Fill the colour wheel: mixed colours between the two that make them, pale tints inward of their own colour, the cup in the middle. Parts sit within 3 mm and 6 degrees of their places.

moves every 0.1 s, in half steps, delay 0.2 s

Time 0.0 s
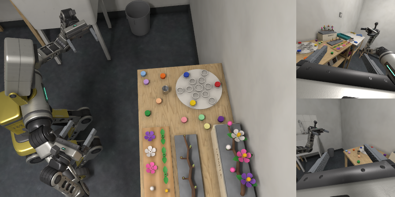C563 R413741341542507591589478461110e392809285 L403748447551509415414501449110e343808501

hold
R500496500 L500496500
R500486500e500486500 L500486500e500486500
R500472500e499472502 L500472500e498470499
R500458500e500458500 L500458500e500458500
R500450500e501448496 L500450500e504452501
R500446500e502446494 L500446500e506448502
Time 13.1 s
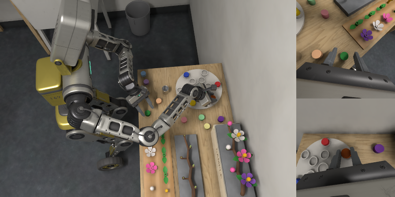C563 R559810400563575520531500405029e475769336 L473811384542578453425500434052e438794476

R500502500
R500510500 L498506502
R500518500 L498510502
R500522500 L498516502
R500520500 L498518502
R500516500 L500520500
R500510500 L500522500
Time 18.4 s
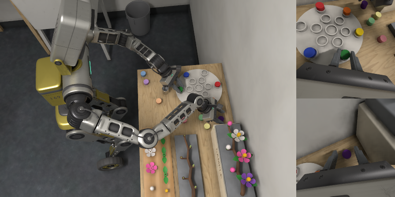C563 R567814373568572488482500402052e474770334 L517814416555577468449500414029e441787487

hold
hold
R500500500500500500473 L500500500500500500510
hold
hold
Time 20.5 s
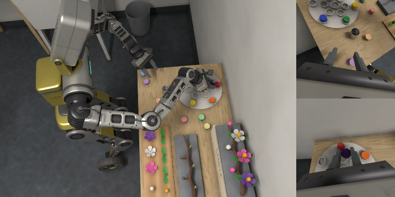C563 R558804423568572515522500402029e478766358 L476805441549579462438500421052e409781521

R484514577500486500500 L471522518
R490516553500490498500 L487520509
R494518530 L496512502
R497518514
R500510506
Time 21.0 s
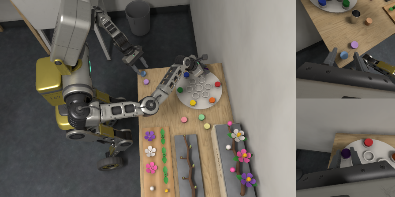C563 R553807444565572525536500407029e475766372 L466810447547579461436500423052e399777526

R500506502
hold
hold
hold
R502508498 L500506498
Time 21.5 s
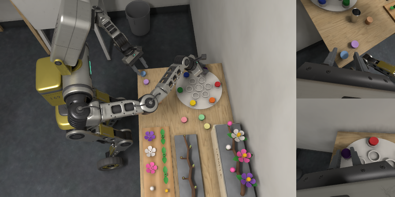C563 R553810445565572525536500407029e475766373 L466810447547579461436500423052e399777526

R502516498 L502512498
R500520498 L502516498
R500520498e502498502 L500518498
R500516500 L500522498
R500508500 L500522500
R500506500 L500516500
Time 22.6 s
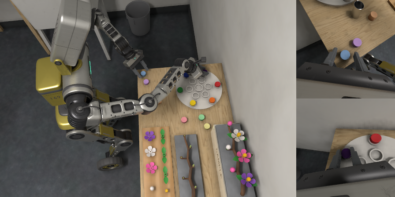C563 R553815445565572525536500407029e474767374 L467817446547579461436500423052e397779525

hold
hold
R500498500 L500498500
R500488500 L500486500500500500495
R500474496 L504472498
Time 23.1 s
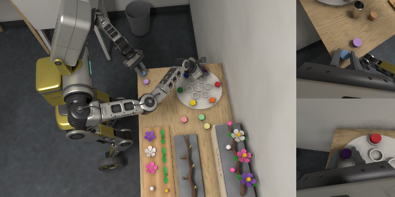C563 R553815445565572525536500407039e474767374 L467817446547579461436500423029e397779525

R498464480500502502500 L522462496500498500500
R495460457500506502513 L545458490500494500500
R490464429500508502500 L574462482500492500500
R485474407500510502500e516496403 L596470476500490500500
R484486392500514504500 L608478475500486500500
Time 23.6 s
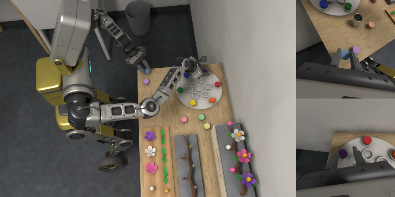C563 R553807438565572523533500406052e477765368 L473809445548579462438500421029e403780523

R485492390500516504500 L610484475500484498500
R483498388500516504500 L612490475500484498500
R483500386498514504500 L612494475500484498500
R485504386498514504500 L612498475502486498500
R485508388500514502500 L610502475500486500500
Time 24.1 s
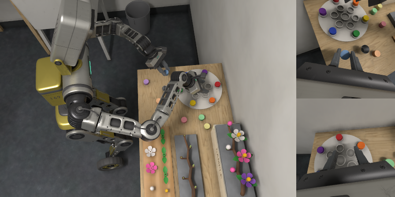C563 R548803410566574515521500402052e477766341 L502804438552579468449499414029e427785508

R484512394500514502500 L606506476500488500500
R486516405500512504500 L596510480500488498500
R488520425500508502500 L576516484
R492522445500504502500 L553518490500496498500
R496520470 L530518496
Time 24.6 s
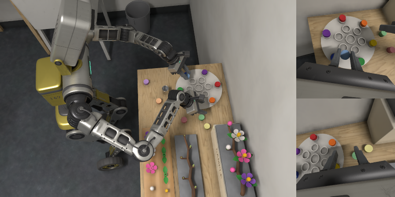C563 R544807381565575506509500400052e468766317 L531806431555579475459500409029e446780488

R499516486 L516518499500498498500
R498510496498502500500 L506514500
hold
R500500500500500500500
R500500500 L500502500
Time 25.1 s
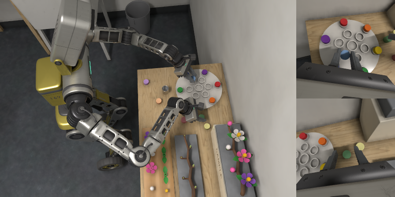C563 R543810376565576505508500400052e466767314 L536809430556579476460500408029e447780485

hold
hold
R500506500 L500508502
R502512500 L500516502
R502518502 L500522502
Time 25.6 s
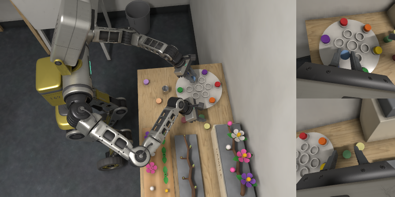C563 R543810376565576505508500400052e466767314 L536810430556579476460500408029e447780485

R500518502 L500520500
R500520500 L500514498
R500522500 L500510500
R500518500 L500506500
R500510500 L498504500
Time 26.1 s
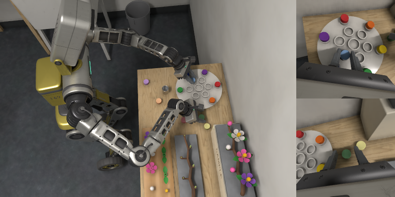C563 R543815376565576505508500400052e466769315 L536814430556579476460500408029e446782484

hold
hold
hold
R500500500500500500473 L502500502500500500510
L502500502500500500509
L500500500
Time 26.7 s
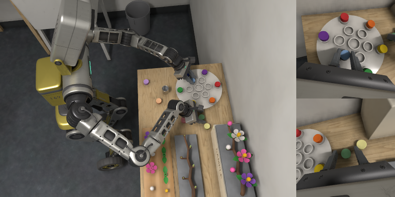C563 R543817376565576505508500400052e466770315 L535815430556579476460500408029e446782484

hold
R500494500 L500494500
R500480500500500500495e504486496 L500482500
R497464512500498500500e508480499 L490468501
R492454529500494500500 L472462500500502500500
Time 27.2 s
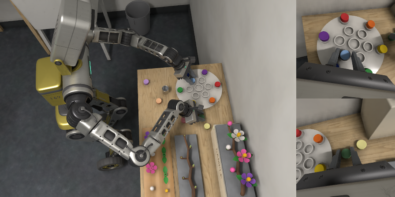C563 R543816376565576505508500400029e466770315 L536814430556579476460500408038e446782484

R483452557500488500500 L450462502500506500514
R475460584500480500500 L423468504500508500500
R470472602500476500500 L403478504498510500500
R465484610500474500500 L395486504498512500500
R467494608500474500500 L393494504500512500500
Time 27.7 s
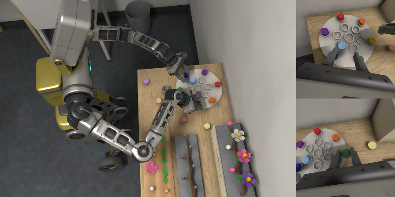C563 R538805393564576514521500402028e471766321 L520805431556578472455500411052e440783494

R470504600500476500500 L391498503500512500500
R475512582500482498500e514504547 L391502503500512500500
R481518559500490498500 L391504503500512500500
R489520535502494500500 L396510502500512500500
R495520518 L402514502498510500500
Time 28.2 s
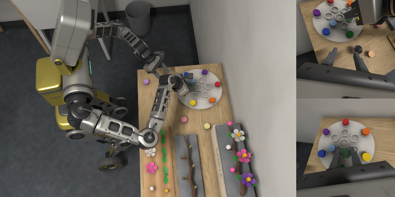C563 R532806416561575525538499408028e475768333 L494804432553578467447501415052e429786505

R500514506 L418518501498508502500
R500508502 L438520501500506502500
L462522501
L480520500
L492514499
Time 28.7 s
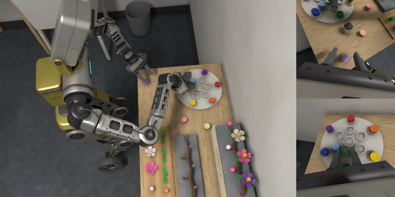C563 R531809420560575526540500408028e475770337 L472808432551578463441500419052e413788514

hold
L500502500
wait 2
R500510500 L502506500
R500518500 L502512500
R500522500 L500518500
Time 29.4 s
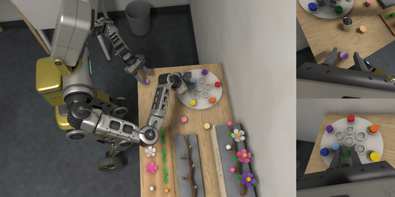C563 R531810420560575526540500408028e475770337 L471810432551578463441500419052e411789514

R500518500 L500520500
R500514500 L500522500
R500512500 L500522500
L500516500
R500504500 L500508500
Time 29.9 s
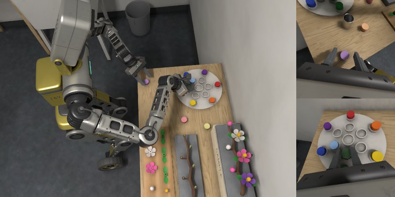C563 R531814419560575526540500408028e474772337 L471815432550578463441500419052e409790514

L500504500
hold
hold
R500500500500500500510 L500500500500500500473
hold
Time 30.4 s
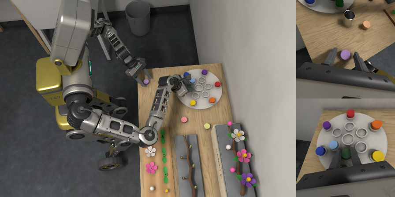C563 R531815419560575526540500408028e474772337 L471817432551578463441500419052e408790514

hold
R500500500
R500498500 L500498500
R500486500 L500486500500500500495
R498472496 L504474500
R496460480500502500500 L520464500
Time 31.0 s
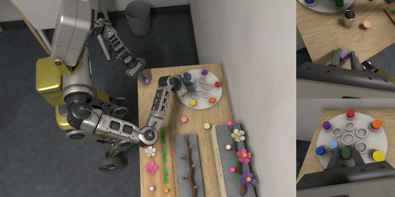C563 R531815419560576526540500408038e474772337 L471817432550578463441500419029e409790514

R491456457500504500513 L540460499500496500500
R486462427500506500500 L568464497500494500500e556488480
R478474402498506500500 L591470497500492500500e564486473
R477488390500508500500 L604478498500490500500
R477498390500508500500 L608484501500488498500
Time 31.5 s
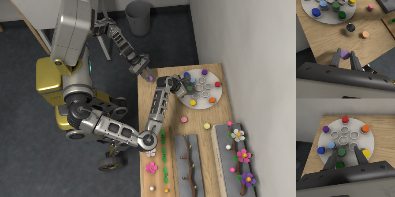C563 R529806411561575525538500407051e473768328 L479809432551578464443500418029e417788512

R476508394500508502500 L608488501500488498500
R478512402500506502500 L610490501500488498500
R482520422500504500500 L610494499500488498500
R488524445500504500500 L610496499500488500500
R492524469 L610500501500488500500
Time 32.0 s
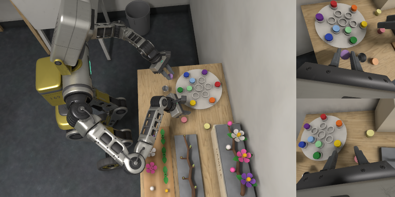C563 R522806380562576520531500405051e457764302 L511804432555578470452500412029e437784498

R497520486 L610502501500488498500
R498512494e498496496 L602508500500490498500
L590512501500492498500
L568516501
L548516500500496498500
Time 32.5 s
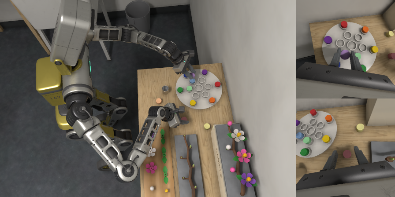C563 R520810374562576520530500405051e455763298 L539805432557578475460499408029e450776483

L528518500
L514516501
L504512502
L502506500
hold
